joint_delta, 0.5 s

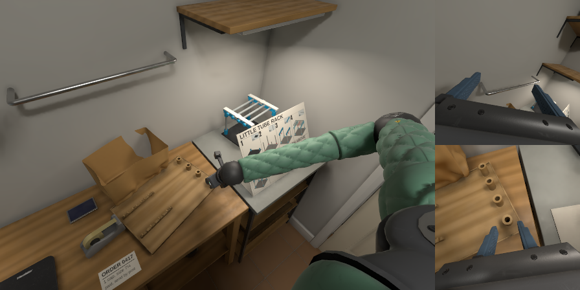R joints 59 57 -99 123 18 -56 74, 632 -206 72, 56 16 -81, 28 -96 0, 42. L joints 58 92 -43 143 34 -32 -110, 620 332 680, 91 -40 -7, -39 -92 6, 110. Torso joints 849. Base. Head -22 45. Camera 135 -29 811, 66 -26 -71, -37 -93 0

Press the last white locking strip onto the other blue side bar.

R488466498440491527502500 L500500500501501499500500 B500500500 E501500
